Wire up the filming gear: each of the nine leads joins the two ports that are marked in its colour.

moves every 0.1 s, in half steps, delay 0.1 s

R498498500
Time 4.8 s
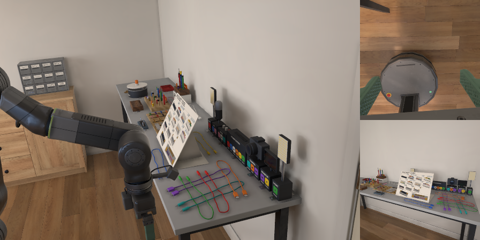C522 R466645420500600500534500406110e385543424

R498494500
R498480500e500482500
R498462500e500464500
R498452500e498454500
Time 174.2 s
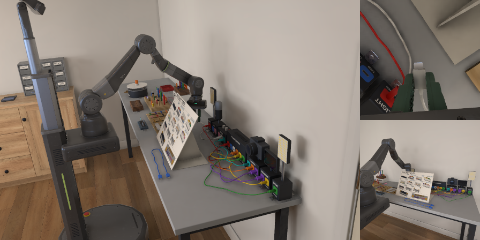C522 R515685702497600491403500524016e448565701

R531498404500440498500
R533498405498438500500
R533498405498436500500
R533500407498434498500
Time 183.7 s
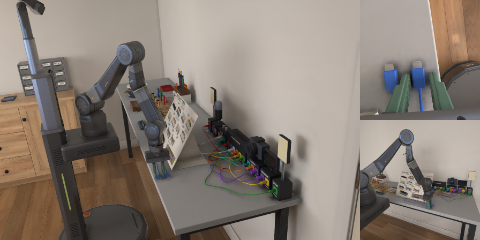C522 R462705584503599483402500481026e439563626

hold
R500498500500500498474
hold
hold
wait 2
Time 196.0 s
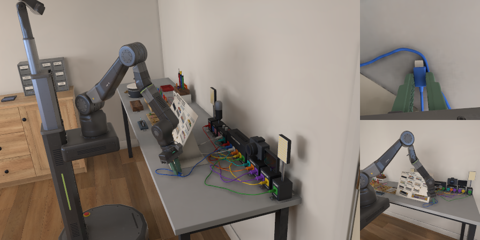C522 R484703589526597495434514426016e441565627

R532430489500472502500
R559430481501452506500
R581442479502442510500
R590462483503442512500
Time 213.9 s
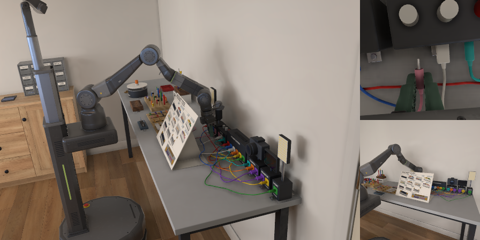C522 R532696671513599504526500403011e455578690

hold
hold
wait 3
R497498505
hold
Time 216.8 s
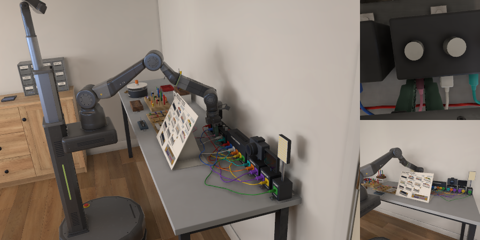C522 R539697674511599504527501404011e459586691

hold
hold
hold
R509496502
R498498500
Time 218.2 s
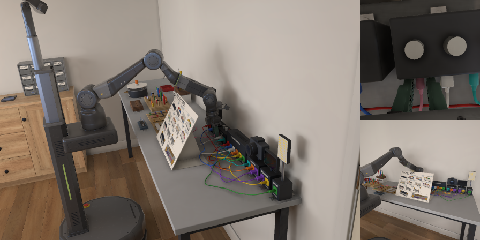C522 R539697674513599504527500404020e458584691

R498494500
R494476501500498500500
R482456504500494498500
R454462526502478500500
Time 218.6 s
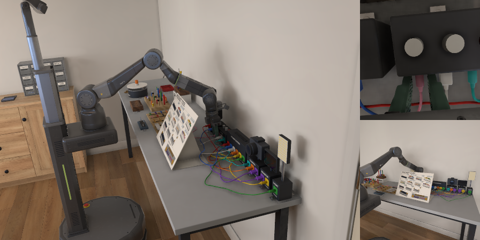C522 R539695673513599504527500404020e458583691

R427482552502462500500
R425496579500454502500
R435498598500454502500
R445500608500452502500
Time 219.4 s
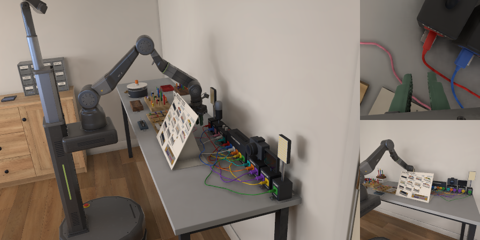C522 R516690707507599511577502436020e447566708

R460496611502452502500
R460496611504454501500
R461496613504454501500
R461494613504454501500
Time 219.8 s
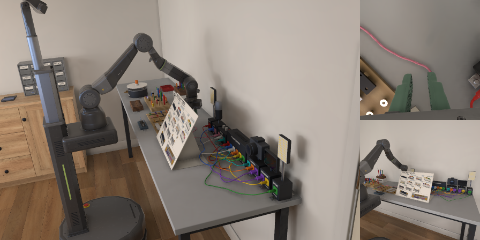C522 R508690731502599514594503467020e442565720

R463494612504456501500
R463494612506458501500
R461494613506460501500
R458494611507462503500
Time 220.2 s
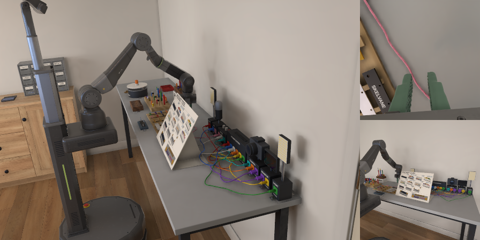C522 R500689756496599516600504500020e438565733

R454496610507464503500
R447498605509468502500
R437500597507474503500
R432504576504484501500
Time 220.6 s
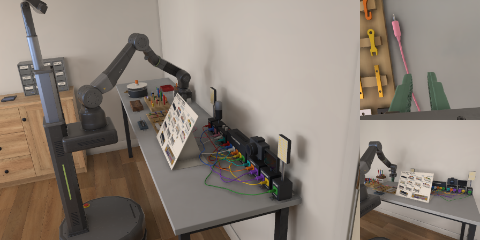C522 R491688780490598519596505527020e433567744

R434510553504494501500
R453518528
R476522511
R490516502
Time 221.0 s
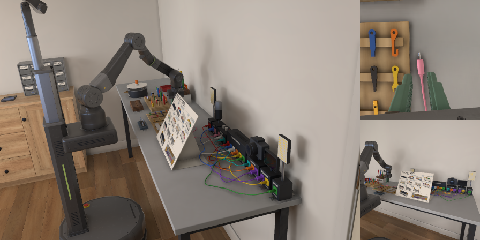C522 R478691793487597521594505534020e427567752

hold
hold
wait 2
R500498498
R501498496
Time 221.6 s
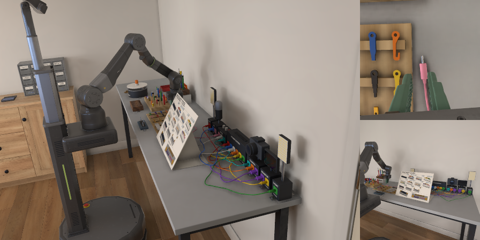C522 R477693793487597521594505534020e427568752

hold
hold
hold
R502518502500498500497
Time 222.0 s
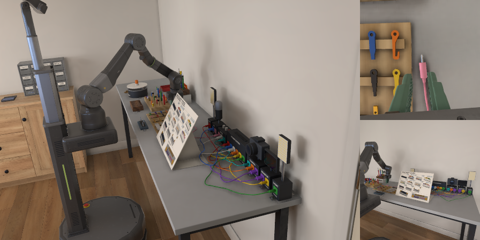C522 R477693793487597521594505534020e428568752

R504536507
R503544505
R500540502
R498530498
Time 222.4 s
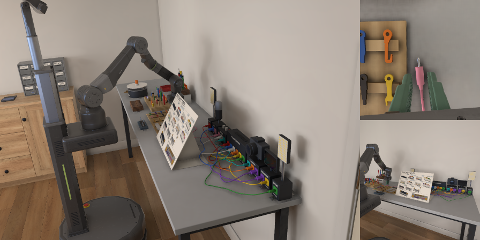C522 R478701794487597520594506535018e430573755

R497518497
R500506498
R500500498
hold
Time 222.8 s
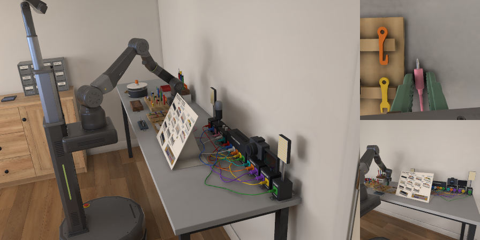C522 R478705794487597521594505535017e431576756

hold
R498498498502500500482
hold
R497498497500500500500
hold
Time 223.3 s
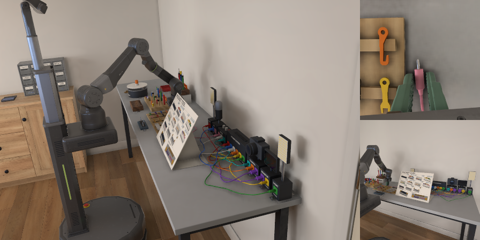C522 R477704794487597521594505535017e431576756

hold
hold
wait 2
R502480500500508500500
R510462500502520498500
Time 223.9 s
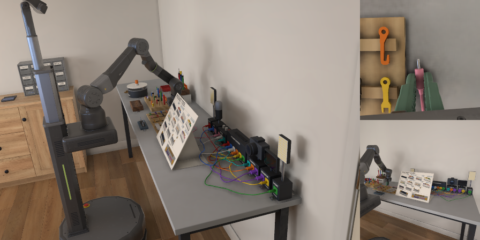C522 R477704794487597521594505535010e431575756

R535452499502546498500
R558454496502572498500
R580460491500588498500
R588470483500592498500
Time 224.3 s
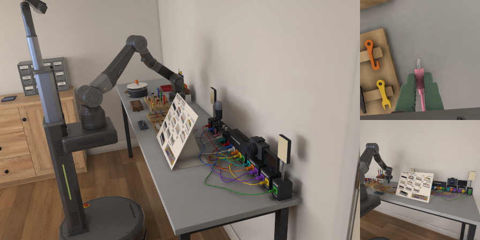C522 R484696794496597524600504502010e430570752

R586478469500594498500
R578484453500594498500
R568488434500594498500
R559490422499594496500
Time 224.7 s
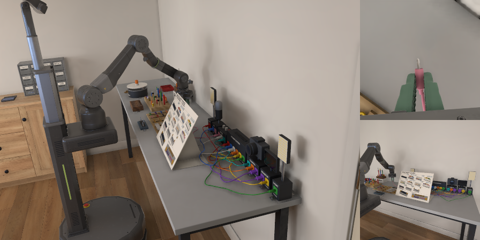C522 R503691788513597521578503438011e433570749

R546492410497594497500
R534494401498594498500
R521494389498592498500
R512494383498588498500
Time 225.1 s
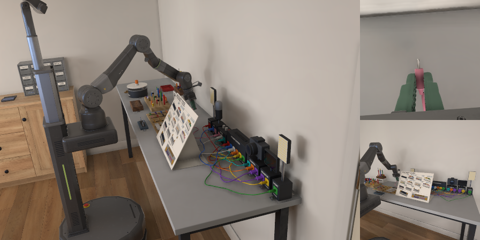C522 R513690769524597506520501402011e435569744

R503494379500582500500
R498494374500572500500
R498494374500552500500
R502496375500530500500
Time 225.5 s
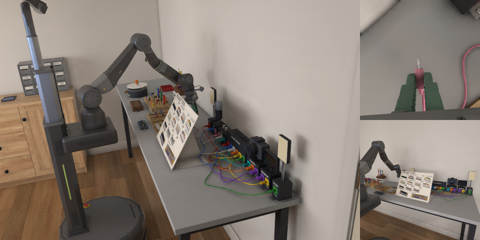C522 R515689743523597491461500408011e438566734

R512498375498506500500
R519500377498484498500
R528504384500460498500
R532506389500442500500
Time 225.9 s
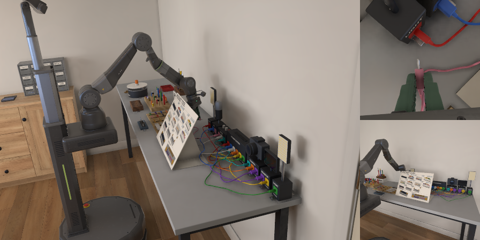C522 R517688717523597489454500411010e442564720

R535510396500432500500
R535514407500428498500
R530518420498434498500
R524520438498446498500
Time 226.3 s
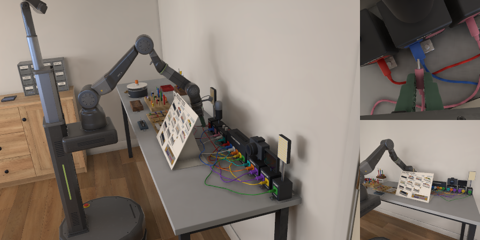C522 R525691694525597501500501400010e447567704

R513522465500468498500
R507522486500486498500
R502514500
hold
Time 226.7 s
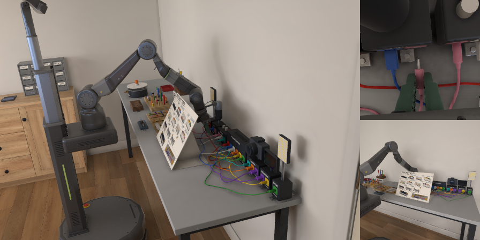C522 R529696685525596507526500403010e451572696

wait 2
R498498500
hold
R497498503
R497498503500498500500
hold
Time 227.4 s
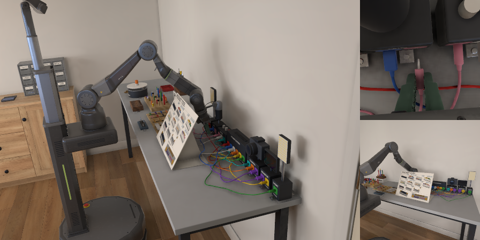C522 R529697685525596507526500404010e452572697

R498498500500500500500
hold
R500498502
R505498503
R509496504
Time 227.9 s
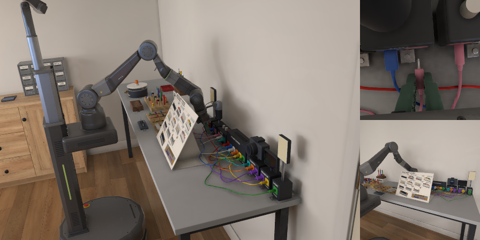C522 R529697685525597507527500404010e452573697

R509496504
R509498504
R511500506
R511498506
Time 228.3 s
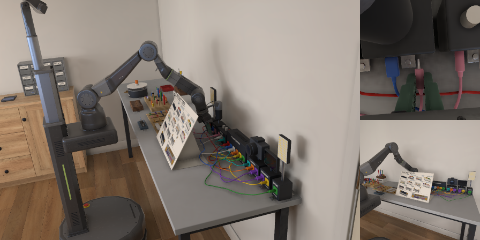C522 R531697686525597507527500404010e453574697

R511498504
R511496504
hold
R505498503
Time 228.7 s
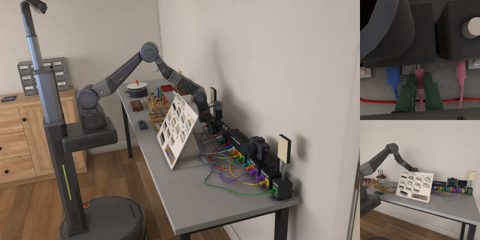C522 R534697687525597507527500404010e454575697

hold
hold
R505498503
R509498502
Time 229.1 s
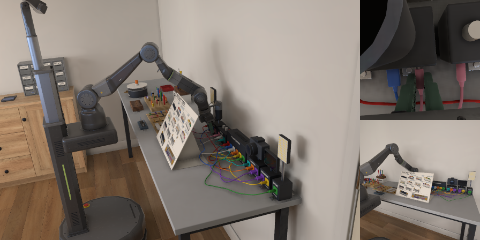C522 R534697687525597507527500404010e454576698

R509498502
hold
hold
R513498503
R520498506
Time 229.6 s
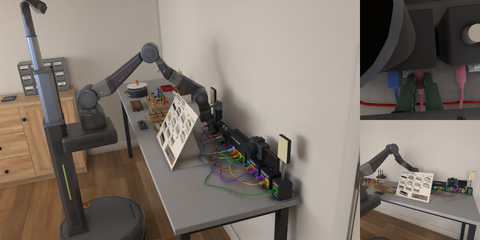C522 R535697687524597507527500404010e454576698

R524498507
R526500509
hold
hold
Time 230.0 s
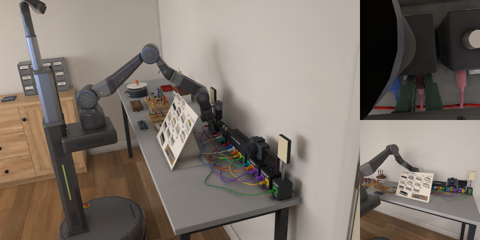C522 R536697687522597507527501404011e455578698

R526500507
hold
R524498507
R511498504
R498498500
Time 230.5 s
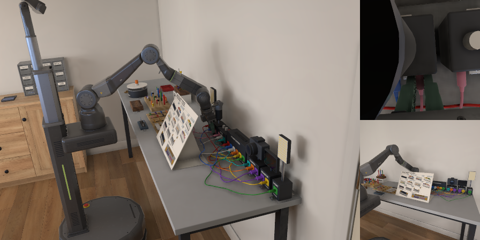C522 R536697688522597506527500404010e455579698

R496498499
hold
hold
R496496501500500500510
hold
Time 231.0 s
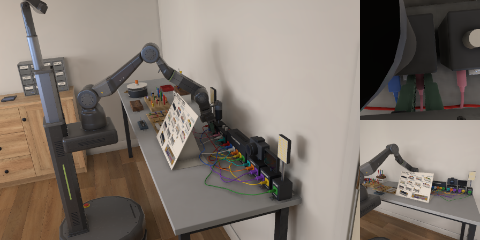C522 R536697688525597507527500404010e455577698

R496496501
hold
R496494501
R494478499
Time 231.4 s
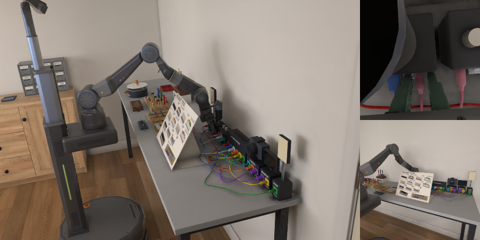C522 R535696687524597507527500404020e454576698

R491458498
R483440497
R479438496
R485460497
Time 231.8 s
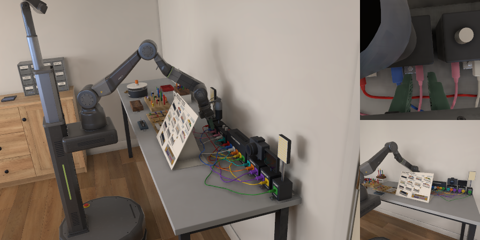C522 R534689687525597507527500404020e451571697

R494486499
hold
hold
R496474499499500504540
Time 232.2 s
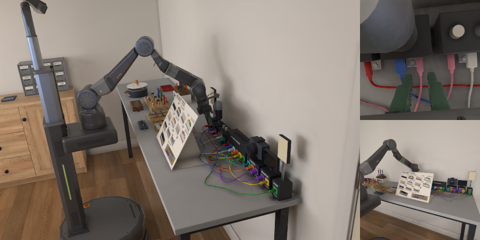C522 R532684686524597507527500404020e448567697

R491446498497500513540
R487420499493500524540
R483404497491500533540
R481390496493500524540
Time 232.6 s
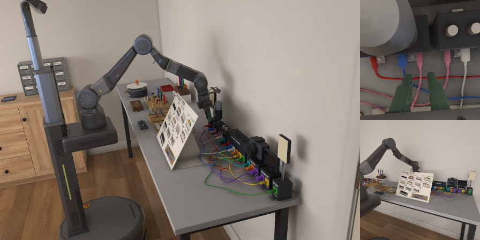C522 R531674686515599504527500404029e446564698

R478390494497500507540
R478414494505500485540
R483446496508500472520
R489462498508500472500
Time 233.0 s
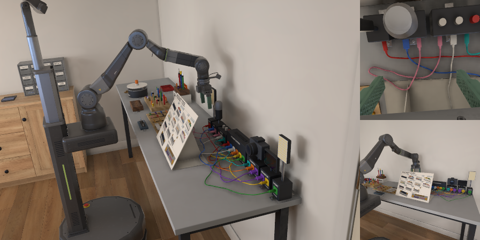C522 R527653685510599503527500404108e438556697

R494470501506500480500
R496482501502500489500
R498492500
R498498500500500500500
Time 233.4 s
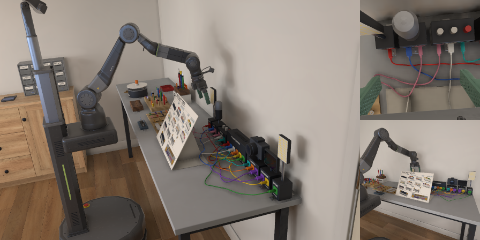C522 R526647685525597507527500404109e430548696

R498498500
hold
hold
hold
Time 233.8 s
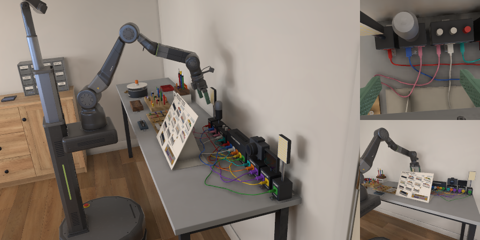C522 R526646685525597507527500404109e430548696

hold
hold
hold
hold
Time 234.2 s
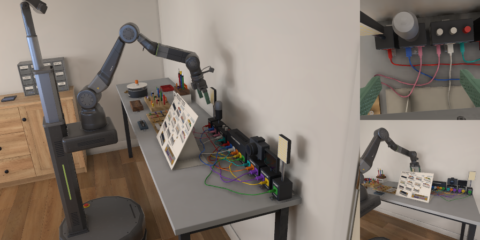C522 R526646685525597507527500404109e430548696

hold
hold
hold
hold
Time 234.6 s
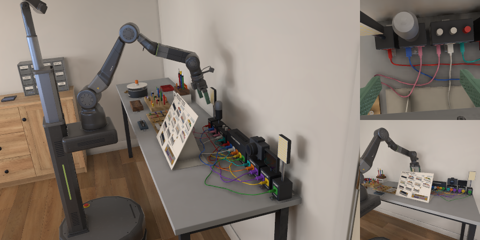C522 R526646685525597507527500404109e430548696

done
